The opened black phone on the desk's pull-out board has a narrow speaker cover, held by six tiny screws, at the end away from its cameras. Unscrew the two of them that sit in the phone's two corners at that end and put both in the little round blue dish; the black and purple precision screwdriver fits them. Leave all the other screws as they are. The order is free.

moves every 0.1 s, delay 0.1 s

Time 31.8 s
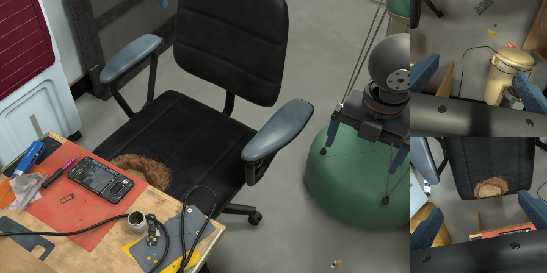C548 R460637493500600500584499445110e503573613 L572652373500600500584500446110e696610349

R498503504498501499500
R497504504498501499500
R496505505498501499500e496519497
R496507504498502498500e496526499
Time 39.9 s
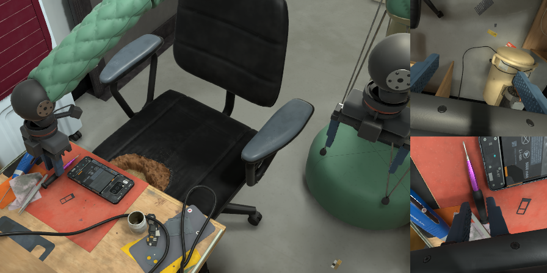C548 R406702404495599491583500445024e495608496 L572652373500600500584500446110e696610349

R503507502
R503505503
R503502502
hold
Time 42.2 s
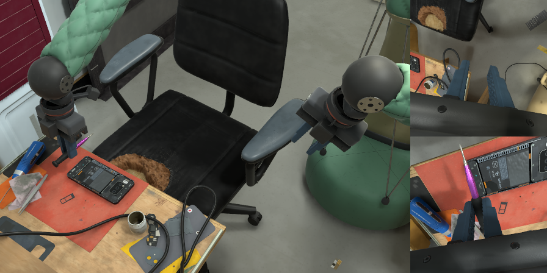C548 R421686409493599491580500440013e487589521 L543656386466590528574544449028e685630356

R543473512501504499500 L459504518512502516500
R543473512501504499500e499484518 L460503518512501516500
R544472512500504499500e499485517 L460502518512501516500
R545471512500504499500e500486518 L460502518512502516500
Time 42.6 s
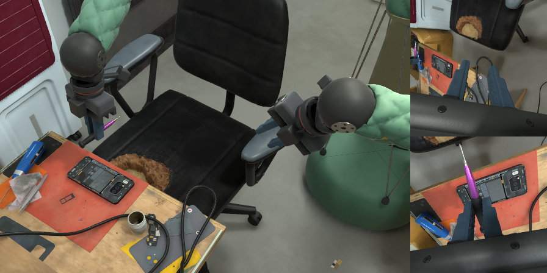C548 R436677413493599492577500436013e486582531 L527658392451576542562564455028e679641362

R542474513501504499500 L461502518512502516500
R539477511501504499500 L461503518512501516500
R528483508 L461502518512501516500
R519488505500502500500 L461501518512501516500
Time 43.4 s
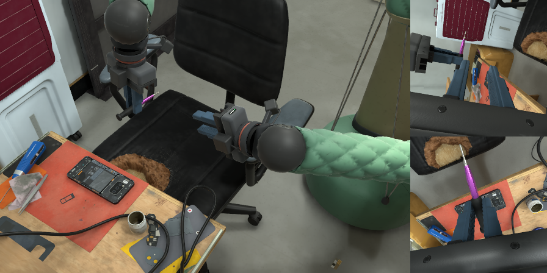C548 R458663420493599492572500430013e486575545 L493660407430529565523596482028e656666388

L466500517510501514500
L467500519509501512500
L470498521507501509500
L475499521504500505500
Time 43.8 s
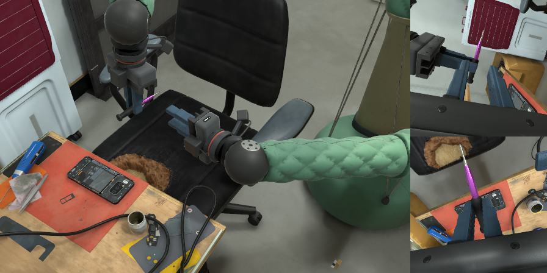C548 R458664419493599492572500430013e486575545 L477661413428505569504600497028e640671407

L483498517
L491497511e483487509
L497497505
hold
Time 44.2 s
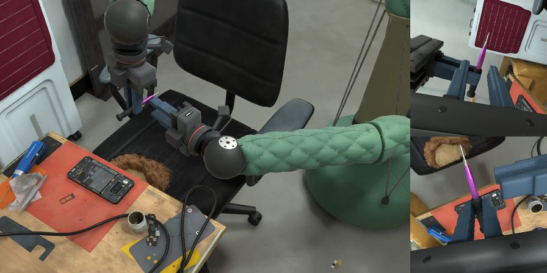C548 R458664420493599492572500430013e486575545 L469662421428499569500600501028e632668414

hold
hold
hold
hold
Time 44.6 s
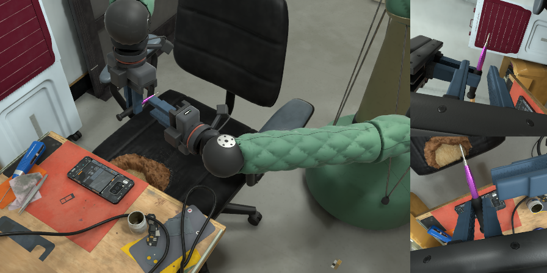C548 R458664420493599492572500430013e486575545 L468662421428500569500600500028e632668414

R503496500 L503496500
L503495500
R503496501 L503496500
R502497501
hold
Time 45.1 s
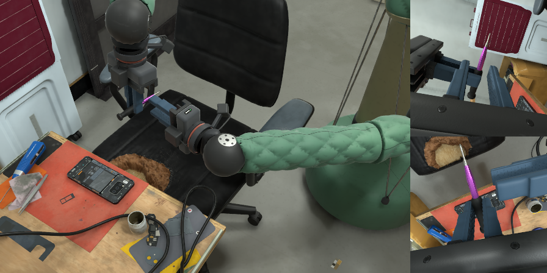C548 R459663420493599492572500430013e486575545 L469661421428500569500600500028e632668414

hold
L500498502
L498498504
L494498507
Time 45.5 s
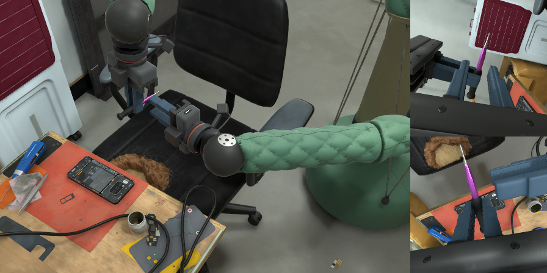C548 R459663420493599492572500430013e486575545 L468661421428500569500600500028e632668414

L491499509
L490499511
L490499510
L493498508
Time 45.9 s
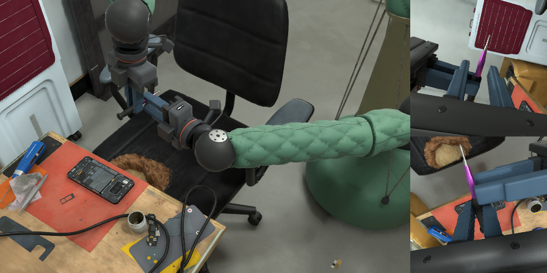C548 R458663420493599492572500430013e486575545 L463662426428500569500600501028e627666418

L497498505
L500498502
R502498500
hold
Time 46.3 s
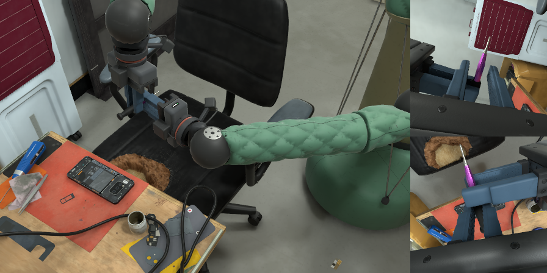C548 R459663419493599492572500430013e486575545 L462662427428500569500600500028e626665419

L502497500500500500472
hold
hold
hold
hold
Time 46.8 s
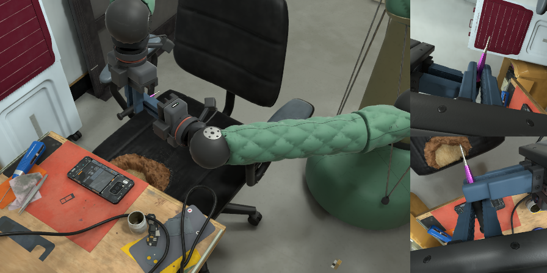C548 R459663420493599492572500430013e486574545 L462662427428500569500600500008e626665419

hold
R501499501500500500521
hold
hold
hold
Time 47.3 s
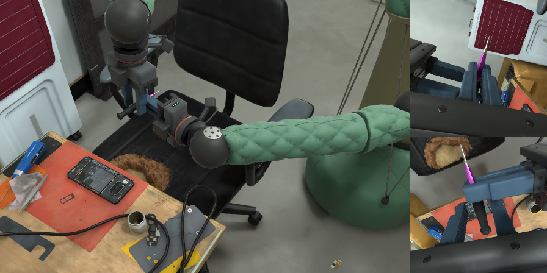C548 R458663420493599492572500430034e486575545 L462661427428500569500600501008e626665419

R502495500
R502490500
R502485501 L502498501496500504500
R503480502 L502498501488500511500
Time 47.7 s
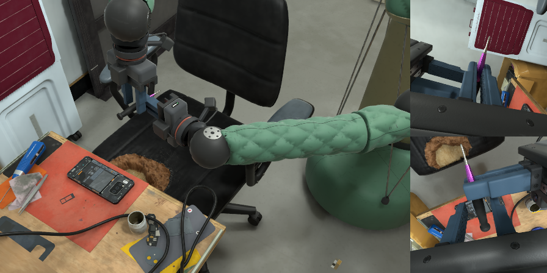C548 R459660420493599492572500430034e486574546 L462662427428500569498600499008e626665419

R504479503501500499500e501494494 L502498501479500520500
R506485506503500498500 L502497500471500529500e490490503
R509492507504500497500 L502497500466500534500e492488499
R510496508504500497500 L502498499463500536500
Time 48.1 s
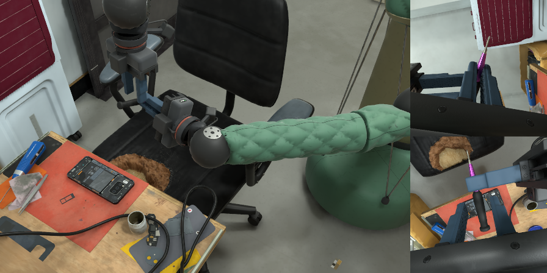C548 R461655422496600496572500430034e486571546 L462662427428499569461583461008e626665419

R509498508503500497500 L501498500462500537500e490491507
R508500508503500497500 L501498501462500537500e491489503
R506502506502500498500 L502497501466500533500e492488500
R504504503 L503497500473500526500
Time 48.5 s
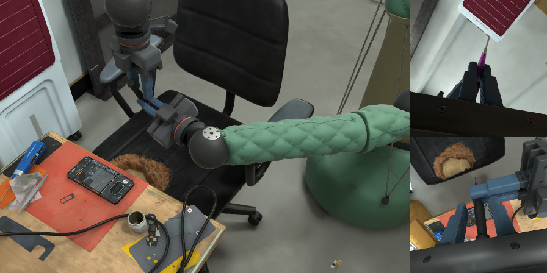C548 R463655424499600499572500431034e486571547 L462662427428500570434531432008e625664419

R503505502 L502498500482500518500
R502503501 L502498500491500509500
hold
R501499500
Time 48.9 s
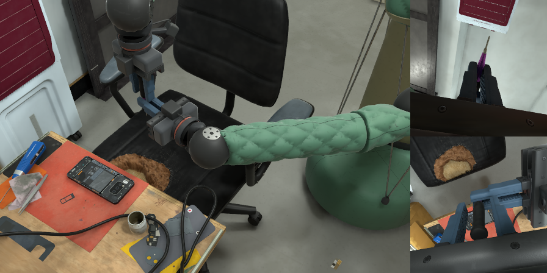C548 R464658425500600500572500430034e486572547 L462662427428500570430500428008e625664419

R502498500500500500466
hold
hold
hold
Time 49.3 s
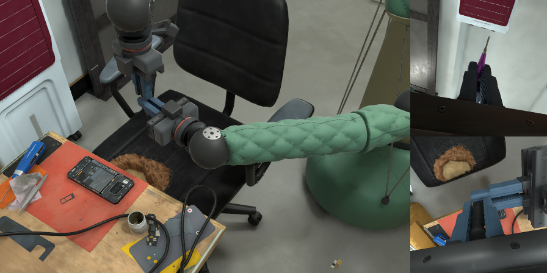C548 R464658425500600500572500431015e486572547 L462662427429500570430500429008e625664419

hold
hold
L502497501500500500521
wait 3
L502498500
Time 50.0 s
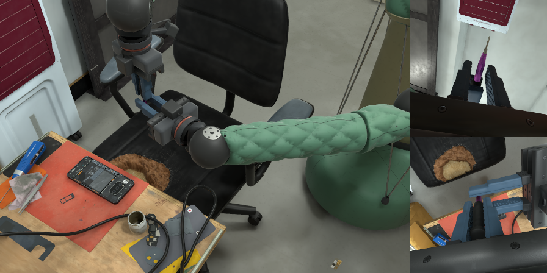C548 R464658425500600500572500430015e486572547 L462662427429500570430500429029e625664419

hold
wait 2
R498498504 L504498497
R494498507 L509498493
R487499511500504500500 L517498486e506500491
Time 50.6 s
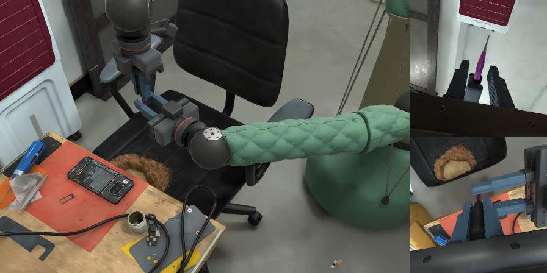C548 R462658426500600500572500431015e486573548 L463662425429500570430500429029e626665418

R482500513500510500500 L524497479e512503485
R479504508500523500500 L529497472e516504483
R478508501500535500500 L533498468e519506483
R478511494500543500500 L535499467e520506483
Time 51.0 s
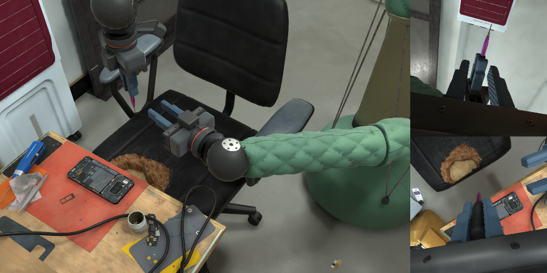C548 R454659429500600500553500415015e486574550 L473661417428500570430500428029e634669412

R478512492500547500500 L533498470e519505485
R477512492500550501500 L525497478e512502490
R477512492500552501500 L516498486e504499495
R477511492500551501500 L508498495
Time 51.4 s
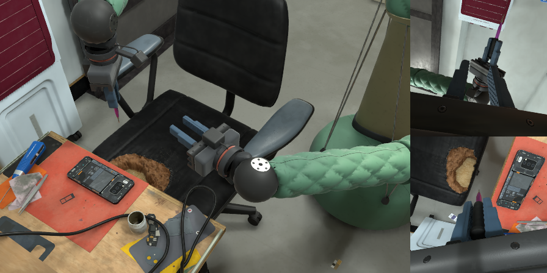C548 R443666425500600500476500403015e486575541 L485662405428500570430500428029e645674404

R477512492500551500500e501508465
R477512491500551500500e502509464
R478511490500551501500
R478512491500551501500e502523469
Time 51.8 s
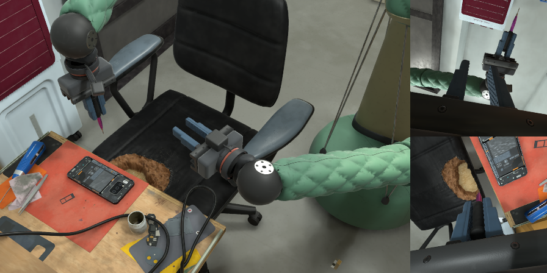C548 R433672421501600500416501446015e486577531 L485662404428500570430500428029e646674404

R478511491500550501500 L501497500
R479513493500546501500
R483513493500540501500
R489514496500528501500
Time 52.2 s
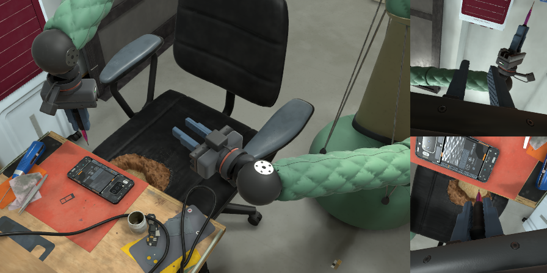C548 R424678418500600500400500504015e487582524 L485662404429500570430500429029e646674404

R495514498500516501500
R499511500500507500500e504515478
R500506501
R501501500
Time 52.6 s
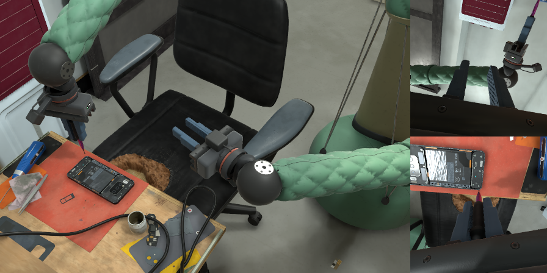C548 R421684417501600500403501525015e488586519 L485662404429500570430500429029e646674403

hold
hold
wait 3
R502497501 L502499501
hold
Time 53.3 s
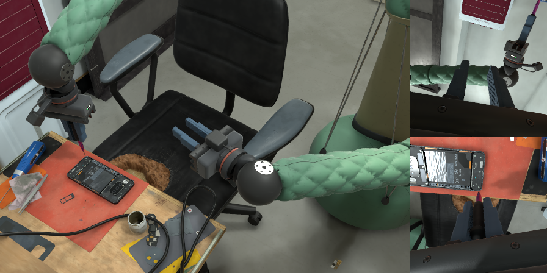C548 R421685417501600500403500525015e488586518 L485662404429500570430500429029e646674403

L501498501
hold
hold
R501502500
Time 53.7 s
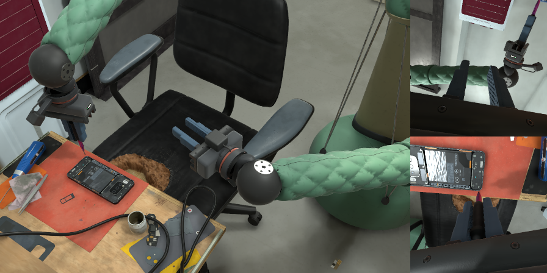C548 R421685417501600500403500525015e488586519 L485662404429500570430500429029e646674404

R501506499
R502507499
R502504500500496501500
R501501501500477501500
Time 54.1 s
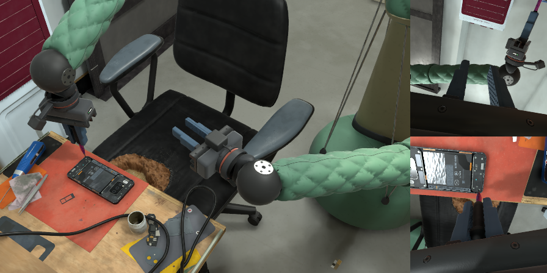C548 R422688416501600500403500524015e488588517 L485662404429500570430500429029e646674404

R502499502500457500500e502515487
R502499502500447500500
R502499501500448500500e503513489
R502499501500467500500
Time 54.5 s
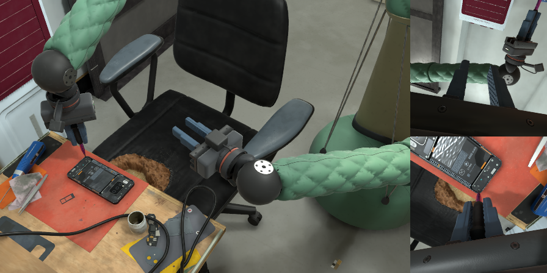C548 R422688416500600500410500456015e488590519 L485662404429500570430500429029e646674404

R502499501500488500500 L502498500
hold
hold
hold
R502500501500478500500
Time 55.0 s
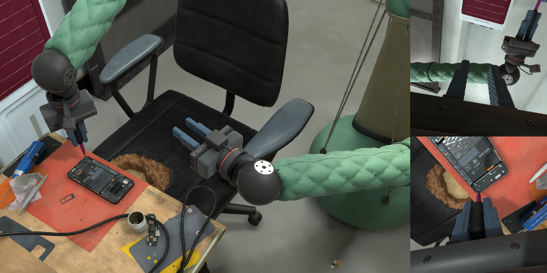C548 R422688416500600500416500446015e487590519 L485662404429500570430500429029e646674404

R502500501500456500500e503511487
R502500502500446500500
R502500502500444500500
R502500502500445500500e502514488
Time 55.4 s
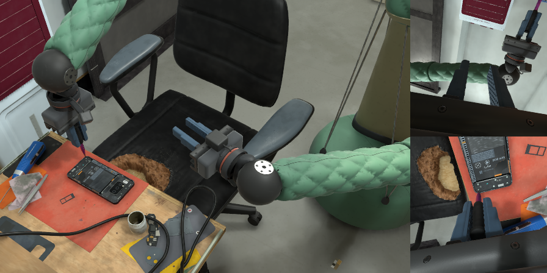C548 R422688417500600500463500407015e487592520 L485662404429500570430500429029e646674404

R502500502500445500500
R502500502501446500500e503512486
R501500502501445500500
R501500502500444500500e503512488
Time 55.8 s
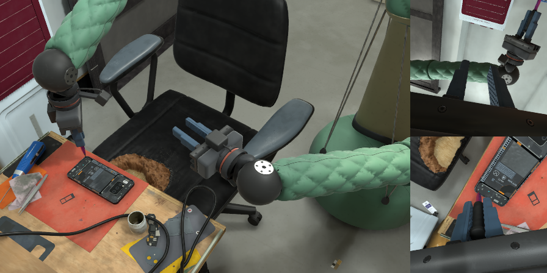C548 R422688417500600500541500409015e487593520 L485662404429500570430500429029e646674404

R501500502500445500500
R501500502500444500500
R501500501501445501500e503513486
R500500501500445500500e504509486
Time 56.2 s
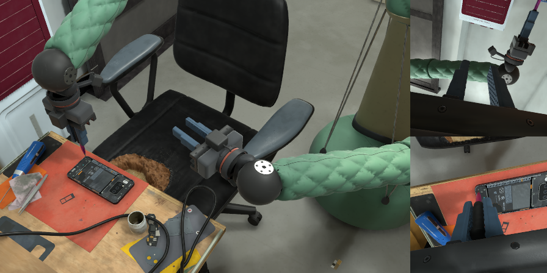C548 R422688417500600500591500458015e487595521 L485662404429500570430500429029e646673404

R500500501500445500500
R500500501500445501500
R501500501500445501500e503510486
R501500500500444501500
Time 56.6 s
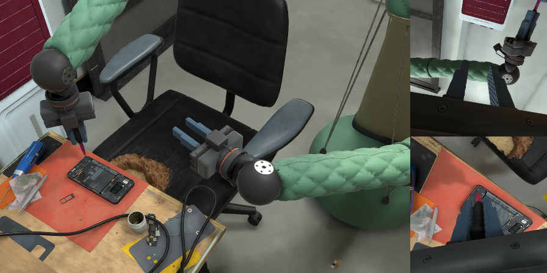C548 R421688417501600500593499537015e487596521 L485662404429500570430500429029e646674404

R501500500500446501500
R501500500500444500500e503512484
R501500500500445500500
R502500499500445500500e504509484
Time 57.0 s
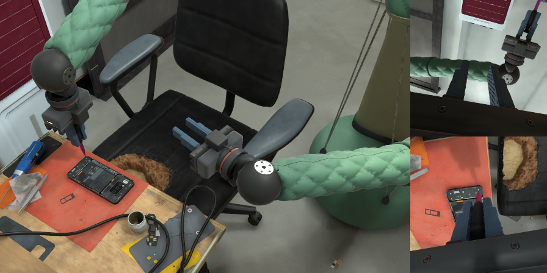C548 R421688417501600500527500596015e487597521 L485662404429500570430500429029e646674404

R502500500499445500500
R502500500499446500500
R502499500500449500500e504510487
R502495500500468500500
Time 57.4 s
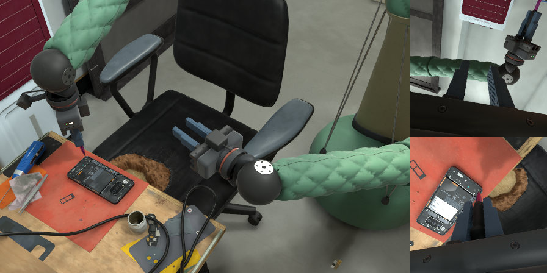C548 R421688417500600500457500590015e487599522 L485662404429500570430500429029e646674404

R502492500500492500500
R501491501500521500500
R502494501500543500500e503503485
R502497501500553500500e503502483
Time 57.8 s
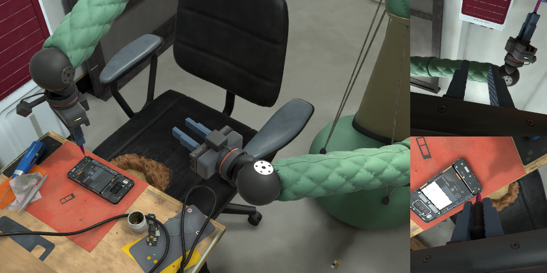C548 R421686417500600500444500583015e487598522 L485662404429500570430500429029e646674404

R501497501500554500500
R501497501500555500500
R501497501500556500500e503505485
R502497501500555500500
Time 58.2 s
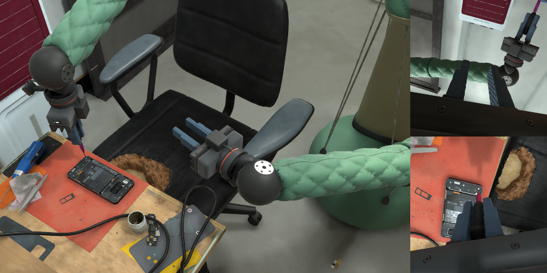C548 R421686417500600500519500598015e487597522 L485662404429500570430500429029e646674404

R502497501500556500500
R503498502501555500500e503506484
R502498502501555500500
R502497501500554500500e503503485
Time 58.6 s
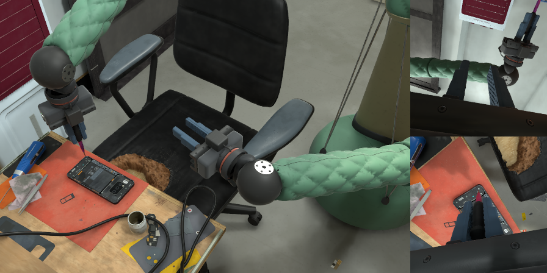C548 R421686417500600500590500544015e487595522 L485662404429500570430500429029e646674404

R503498501500555500500
R503497500500556500500
R502497500500555500500e503506484
R502498501500554500500
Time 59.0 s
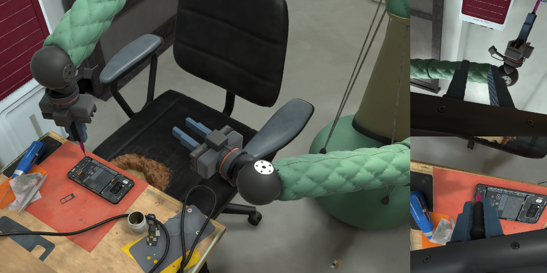C548 R422686417500600500597500474015e487594522 L485662404429500570430500429029e646674404

R502497500500555500500e503503483
R502497500500555500500
R502496499500556500500
R502498500500556500500e503506483
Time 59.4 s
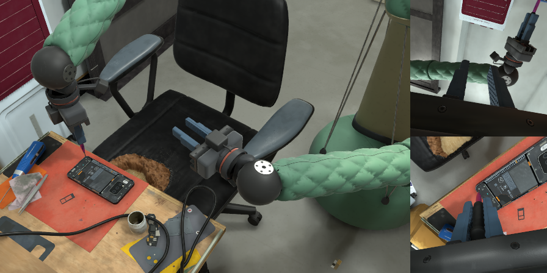C548 R422686417500600500549500413015e487592521 L485662404429500570430500429029e646674404

R502498500500554500500
R501497500500556500500e503504482
R501498500500556500500
R501497500500555500500e503505483
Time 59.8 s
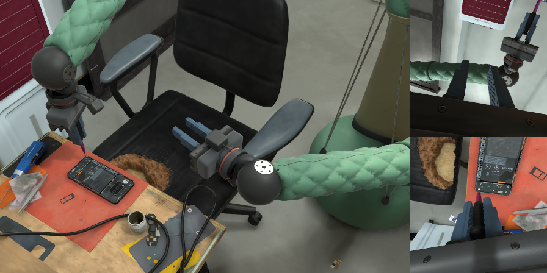C548 R422686417500600500459500409015e487590520 L485662404429500570430500429029e646674404

R502497501500555500500
R501497500500554500500e504504482 Le491495503
R501498501501555500500
R501497500501556500500
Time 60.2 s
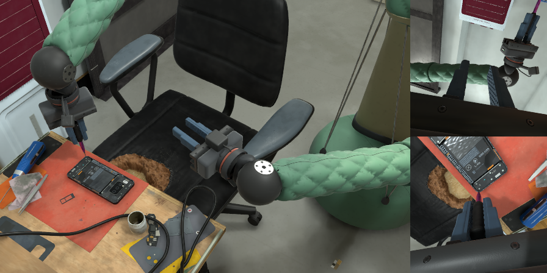C548 R422686417500600500410500456015e487589519 L485662404429500570430500429029e646674404

R501497500500550501500e503506483
R501497500500532501500
R501496500500512500500
R502498501
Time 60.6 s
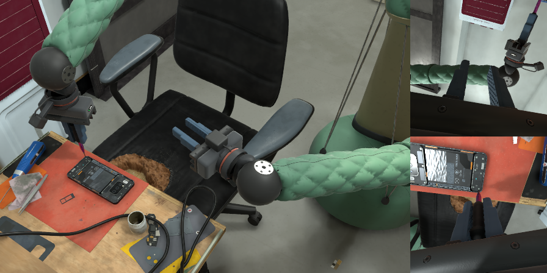C548 R421686416500600500403500523015e488587518 L485662404429500570430500429029e646674404

hold
hold
hold
R501499502
R501501502
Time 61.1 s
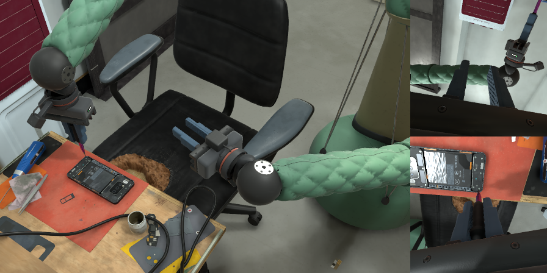C548 R421686417500600500403500525015e488588518 L485662404429500570430500429029e646674404

R501503501
R501503501500496500500
R502501501500478501500
R502500501500457501500e502514487
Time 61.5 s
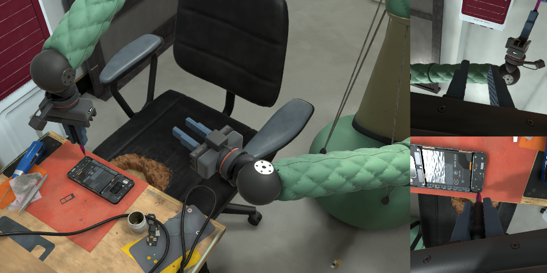C548 R421688417500600500401500512015e488589518 L485662404429500570430500429029e646674404

R502500501500447500500
R501500501500445500500e502514486
R502500501500444500500
R502500501500444500500e503512488
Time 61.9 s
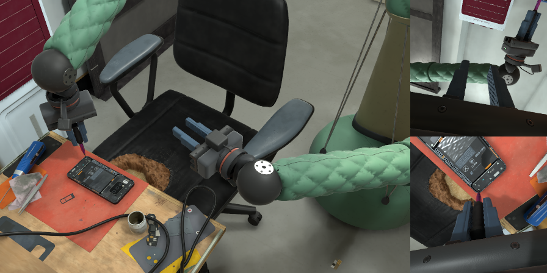C548 R422688417500600500416500446015e487590519 L485662404429500570430500429029e646674404

R502500501500445500500
R502500501500445500500
R502500501500443500500e503513489
R502500502500445499500
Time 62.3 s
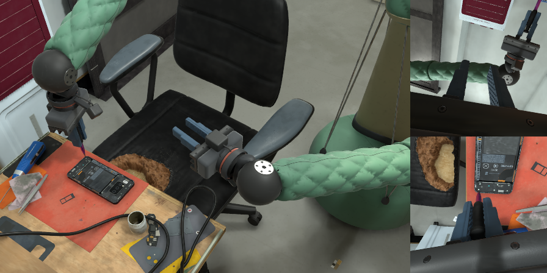C548 R422688417500600500491500400015e487592520 L485662404429500570430500429029e646674404

R502500501500444500500
R502500502500443500500e502513488
R501500502500444499500
R501500501500444499500e503513485
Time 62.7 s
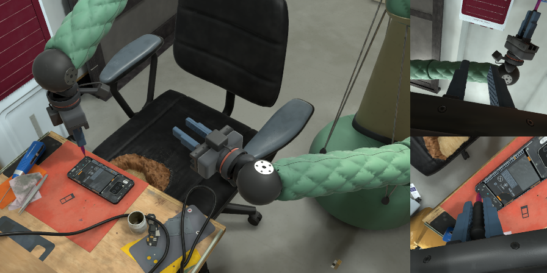C548 R422688417500600500559500419015e487593521 L485662404429500570430500429029e646674404

R502500501500444500500
R502500501500445500500e504510488
R501500501500444500500
R501500501500444500500
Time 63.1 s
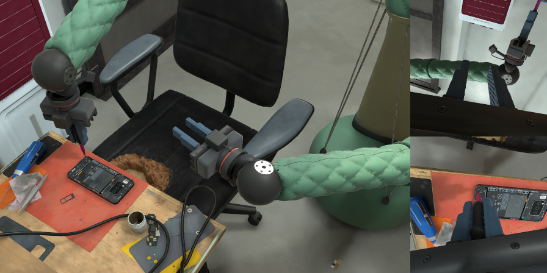C548 R422688417500600500599500487015e487595521 L485662404429500570430500429029e646674404

R501500501500444500500e503512486
R501500501500444500500
R501500501500445500500e503512485
R501500501500443500500
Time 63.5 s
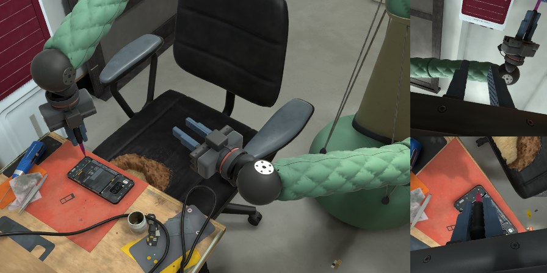C548 R421688417500600500578500563015e487596521 L485662404429500570430500429029e646674404

R501500501500443500500e504510487
R502500501500444501500
R502500501500444501500e503511488
R501500501500444500500
